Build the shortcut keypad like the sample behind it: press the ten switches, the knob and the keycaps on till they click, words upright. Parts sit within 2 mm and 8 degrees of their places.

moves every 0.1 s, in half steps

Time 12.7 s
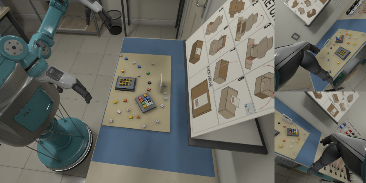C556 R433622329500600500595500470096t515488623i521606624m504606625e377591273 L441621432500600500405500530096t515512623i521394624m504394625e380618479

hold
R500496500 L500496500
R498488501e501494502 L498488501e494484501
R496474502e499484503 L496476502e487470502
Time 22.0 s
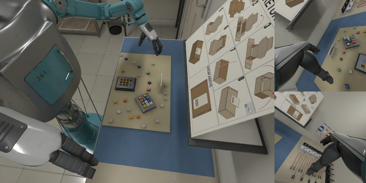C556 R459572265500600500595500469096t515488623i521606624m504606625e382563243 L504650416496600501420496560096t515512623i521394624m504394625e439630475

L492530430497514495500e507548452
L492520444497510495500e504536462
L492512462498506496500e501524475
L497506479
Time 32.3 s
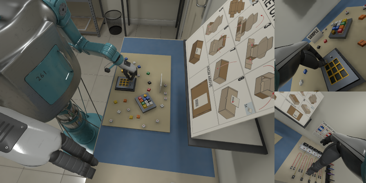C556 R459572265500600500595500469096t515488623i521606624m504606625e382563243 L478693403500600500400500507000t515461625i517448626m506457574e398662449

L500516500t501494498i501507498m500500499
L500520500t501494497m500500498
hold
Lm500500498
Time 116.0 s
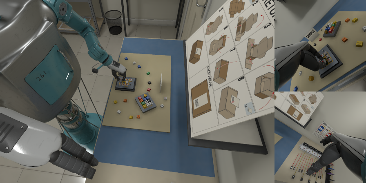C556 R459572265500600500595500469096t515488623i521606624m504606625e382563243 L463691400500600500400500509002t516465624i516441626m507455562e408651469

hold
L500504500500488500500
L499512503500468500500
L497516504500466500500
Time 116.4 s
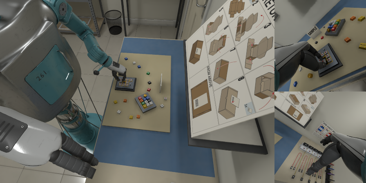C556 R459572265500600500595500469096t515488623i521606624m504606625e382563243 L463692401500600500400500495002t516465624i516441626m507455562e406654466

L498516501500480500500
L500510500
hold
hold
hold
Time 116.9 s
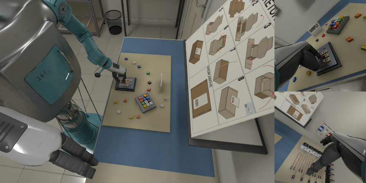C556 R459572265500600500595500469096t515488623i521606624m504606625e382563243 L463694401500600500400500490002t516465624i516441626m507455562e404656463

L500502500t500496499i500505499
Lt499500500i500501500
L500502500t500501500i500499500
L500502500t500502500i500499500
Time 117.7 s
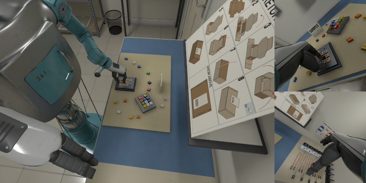C556 R459572265500600500595500469096t515488623i521606624m504606625e382563243 L463693401500600500400500490008t515470624i516437625m507455562e405656463

L501482497i499499500
Lm500500505
Lm500503506
Lm500501507
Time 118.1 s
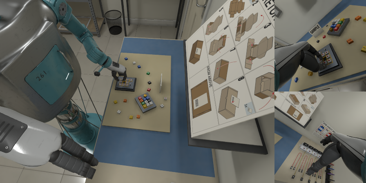C556 R459572265500600500595500469096t515488623i521606624m504606625e382563243 L463691400500600500400500490008t515469624i515436626m507457568e405656463

Lt500497500i500504500m500500507
L500502500t500495500i501507500
L500502500502500499500i501507500
L500502500t500496500i501507500
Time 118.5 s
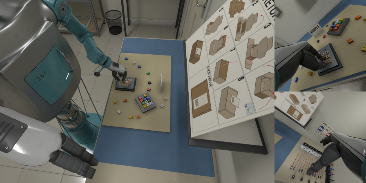C556 R459572265500600500595500469096t515488623i521606624m504606625e382563243 L463691400500600500400500490000t515465624i516442626m507456574e405656462

L500504500t500496500i501507499
L500506500t500496500i501506499
L500508500t500496500
L500510500t500495500i500502500e504498504
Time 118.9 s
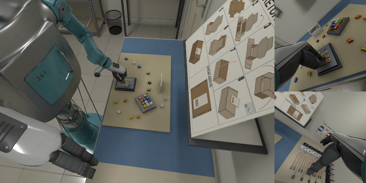C556 R459572265500600500595500469096t515488623i521606624m504606625e382563243 L463693400500600500400500490000t515461625i517448626m507456574e405656462

L500512500t500497499i500503499
L500514500t501494498i501507498m500500499
L498518501m500500498
L499518503
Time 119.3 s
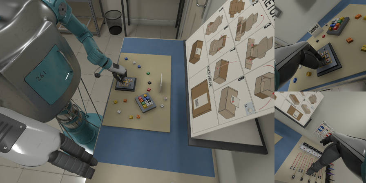C556 R459572265500600500595500469096t515488623i521606624m504606625e382563243 L464693400501600500400501490000t514460624i517449625m507456573e406656463

Lm500500498
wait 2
L498506501t500497499i500502499
L500494500t500499500i500499500m500500501
L511482495501502502500t500501500
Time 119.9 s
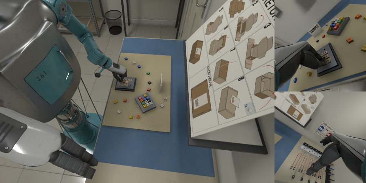C556 R459572265500600500595500469096t515488623i521606624m504606625e382563243 L464693400500600500400500490000t515461624i517451625m507456572e406656463

L528474488t500502500i500496501
L561478474500504500500t500506500i498486502m500500501
L588490461500506500500t501511500i498485501m500500501
L595502457500508500500t501511500i498482501m500500501
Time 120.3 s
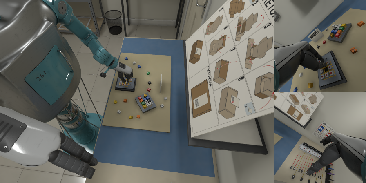C556 R459572265500600500595500469096t515488623i521606624m504606625e382563243 L475689395500600501400500493002t515467625i516443627m507456573e415658455

L584510463499508498500t501506500i499489499m500500501e558498460
L561514474i499494499e543496474
L539512483499504498500e525498483
L520508490498502501500
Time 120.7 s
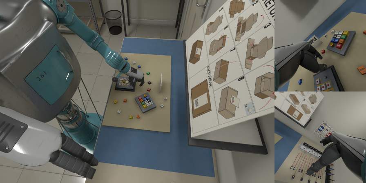C556 R459572265500600500595500469096t515488623i521606624m504606625e382563243 L489691389500600501400500497013t515473625i515433625m507456574e425658449

hold
hold
hold
hold
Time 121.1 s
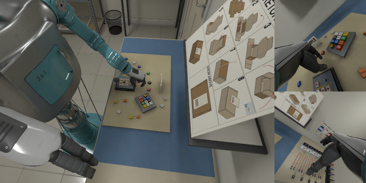C556 R459572265500600500595500469096t515488623i521606624m504606625e382563243 L490692388500600500400500497013t515473625i515433625m507456574e425658448

hold
Lt500504500i500494501
Lt499516502i499482502
Lt500529501i500471501
Lt500533498i501472498
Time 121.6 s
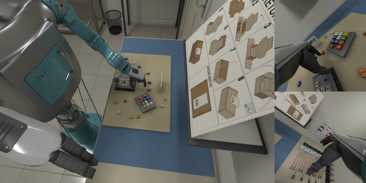C556 R459572265500600500595500469096t515488623i521606624m504606625e382563243 L490692388500600500400500497047t515494627i514409627m507456574e425658448

Lt500524496i501480496
hold
hold
hold
hold
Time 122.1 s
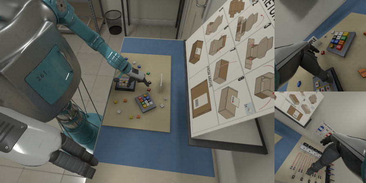C556 R459572265500600500595500469096t515488623i521606624m504606625e382563243 L490692389500600500400500497071t515512623i515396624m507456574e425658448

L502498499t500494502i500502501
L504494500t500490501i500506501
L508492498t500491501i500505501
L513492494500502500500i500505500
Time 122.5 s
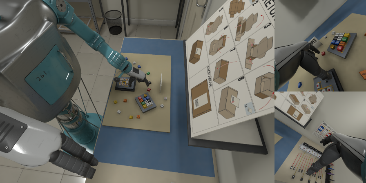C556 R459572265500600500595500469096t515488623i521606624m504606625e382563243 L491690388500600500400500497059t515503624i515401625m507456574e426658448

L516492492t501496500i500505500
L520490490t500495500i500505500
L524490490500502500500t500495500i500506500
L530488488t500495497i500505498
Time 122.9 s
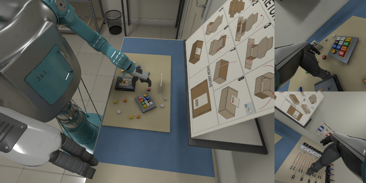C556 R459572265500600500595500469096t515488623i521606624m504606625e382563243 L495688386500600500400500499050t515498624i515409625m507456574e429657445

L533490486500502500500t500495495i500505496
L535490485500504500500t500495493i500505493
L538490486t500497494i500505492
L538492486499502498500t500495491i500504492
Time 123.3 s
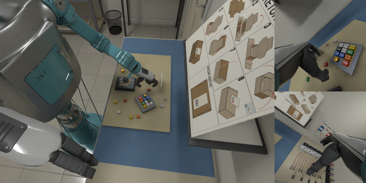C556 R459572265500600500595500469096t515488623i521606624m504606625e382563243 L503686383500600500400500501040t515491617i516417617m507456574e435656441

L537494484499502498500t500494491i500504492
L537494484500504500500t500494492i500504493
L537496484t501495495i501504495
L537498484500502500500t501496497i501505497
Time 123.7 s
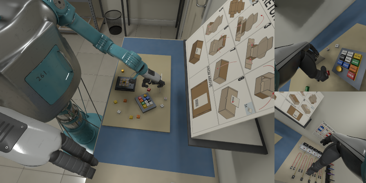C556 R459572265500600500595500469096t515488623i521606624m504606625e382563243 L511686380499600500400499503029t516484607i516422608m507456574e440654436

L537498484499504498500t501496499
L537498484t500495500i500505500
L537502484i500505500
L537506484500502500500t500497500i500505500
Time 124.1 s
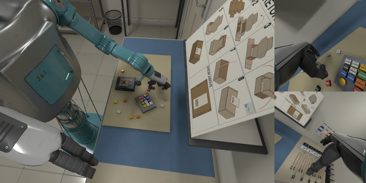C556 R459572265500600500595500469096t515488623i521606624m504606625e382563243 L518686376500600500400500505021t516479607i517428608m507456574e444651431

L538508486500504500500i501505500
L533508486t501498500i501505500
L530512488499502498500i501505500
L526516489499502498500t501497500i501505500
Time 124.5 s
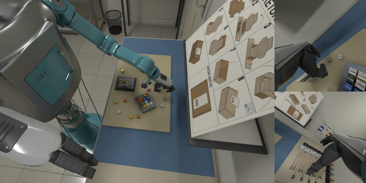C556 R459572265500600500595500469096t515488623i521606624m504606625e382563243 L525688373500600500400500507016t517476607i518434608m507456574e448649426

L522516491t500496499i500505500
L516518492500502500500t500496499i500505500
L512518496t500496500i500505500
L507518496t500497500i500505500
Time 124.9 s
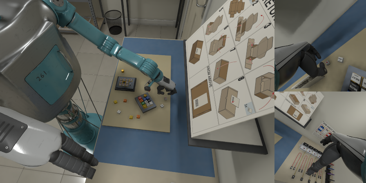C556 R459572265500600500595500469096t515488623i521606624m504606625e382563243 L529692372500600500400500508008t517471606i518440608m507456574e450647423

L505516497t500497500i500504500
L504514498t500496500
L502512499t500496500i500501500
L500510500t500496500
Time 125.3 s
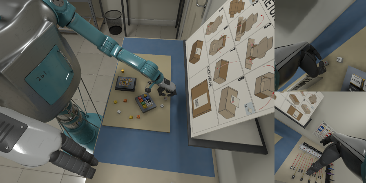C556 R459572265500600500595500469096t515488623i521606624m504606625e382563243 L529694372500600500400500508002t517467606i518443608m507456574e450647422

Lt500496500
Lt500499500
Lt501498498i501504498m500500499
Lt500499500i500501500m500500501
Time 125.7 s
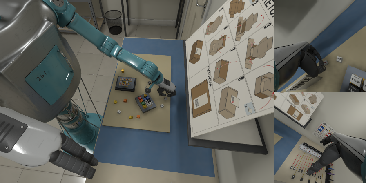C556 R459572265500600500595500469096t515488623i521606624m504606625e382563243 L529695372500600500400500508000t518464606i519445607m507456573e450647422

L500504500t500498499i500502499m499500500
L499514498500502500500t500499501i500498501m500500501
L499524498500504500500
L501526497
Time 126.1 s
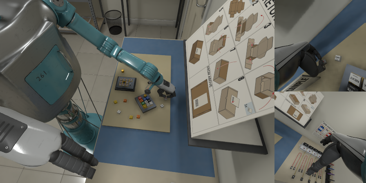C556 R459572265500600500595500469096t515488623i521606624m504606625e382563243 L529698372500600500400500509000t518463606i519444608m507457574e449648422

L501520497
L499512498
L500508500
hold
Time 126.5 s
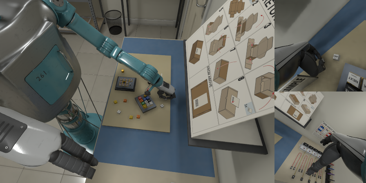C556 R459572265500600500595500469096t515488623i521606624m504606625e382563243 L529701371500600500400500509000t518463606i519443608m507456574e449648421

L500504500
Li499500500
hold
Li500501500
L500502500t500498499i500502499m500500498
L500500500m500500497
Lm500500497
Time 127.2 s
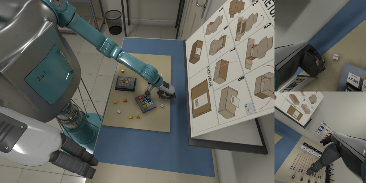C556 R459572265500600500595500469096t515488623i521606624m504606625e382563243 L529701371500600500400500509000t517462606i519445607m507456572e449648421

Lm500500497
Li500501500m500500497
hold
hold
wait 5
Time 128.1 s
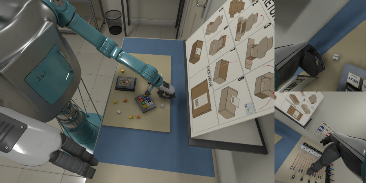C556 R459572265500600500595500469096t515488623i521606624m504606625e382563243 L529701371500600500400500509000t517461605i519445607m507456569e449648421

L500498500
L500494500
L500492500i500501500e504496509
L500488500e504494509
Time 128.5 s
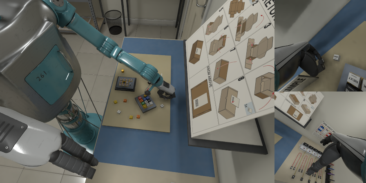C556 R459572265500600500595500469096t515488623i521606624m504606625e382563243 L529700371500600500400500509000t517461605i519446607m507456569e449648422

L501482502
L498476501t500499500
L491468504
L482460509i500501499
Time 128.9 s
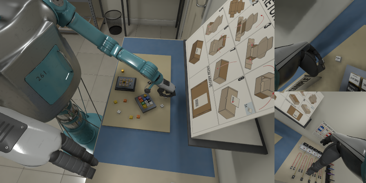C556 R459572265500600500595500469096t515488623i521606624m504606625e382563243 L529695372500600500400500509000t517461606i519446608m507456569e450647423

L466460517
L450464525
L438474528500498500500
L435482530
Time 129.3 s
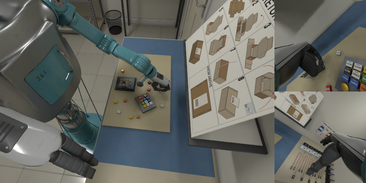C556 R459572265500600500595500469096t515488623i521606624m504606625e382563243 L519687376501600500400501509000t517461606i519446607m507456569e445651432

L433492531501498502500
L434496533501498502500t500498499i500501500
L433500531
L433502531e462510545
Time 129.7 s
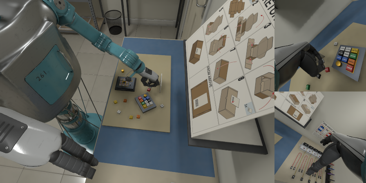C556 R459572265500600500595500469096t515488623i521606624m504606625e382563243 L505686383501600500400501508000t517461606i519446608m507456569e436655441

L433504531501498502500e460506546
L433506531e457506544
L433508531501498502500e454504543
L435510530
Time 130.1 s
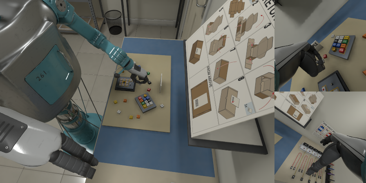C556 R459572265500600500595500469096t515488623i521606624m504606625e382563243 L491687389500600500400500507000t517461606i519446608m507456569e427656451

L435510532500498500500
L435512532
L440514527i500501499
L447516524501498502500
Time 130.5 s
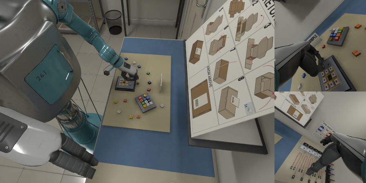C556 R459572265500600500595500469096t515488623i521606624m504606625e382563243 L477689396501600500400501506000t517460605i519446607m507456569e416655460

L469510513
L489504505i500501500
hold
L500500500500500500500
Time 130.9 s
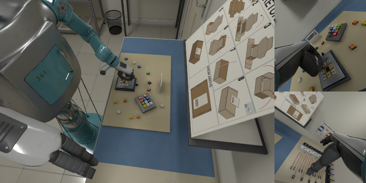C556 R459572265500600500595500469096t515488623i521606624m504606625e382563243 L473690398500600500400500505000t517460605i519447607m507456569e413655463

hold
hold
hold
hold
Lt500502503i499497504
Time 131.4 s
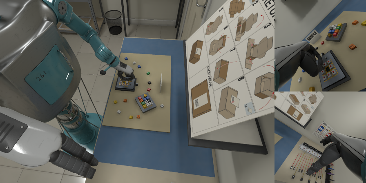C556 R459572265500600500595500469096t515488623i521606624m504606625e382563243 L473690398500600500400500505000t517460605i519447607m507456569e413655463

Lt500514514i497482516m500500501
Lt501531519i495462518m499500502
Lt497541514i496455509
Lt500538505i500470501m500500505
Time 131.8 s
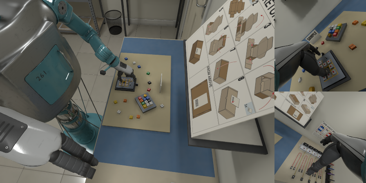C556 R459572265500600500595500469096t515488623i521606624m504606625e382563243 L473690398500600500400500505050t516495625i514404625m506457571e413655463

Lt500520500m500500504
Lt499511498i501495499
hold
hold
